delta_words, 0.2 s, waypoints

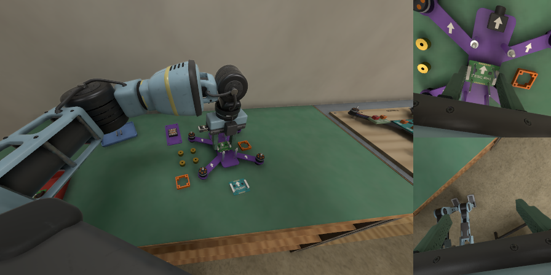R 394 174 20, 0 100 0, 95 0 -33, 110. L 58 343 329, 1 100 0, 96 0 28, 51. Base. Head 19 44. Camera 380, 0 69 72, 100 0 0

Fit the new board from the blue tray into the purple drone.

R right 0 L right 0 open 14 B500500500
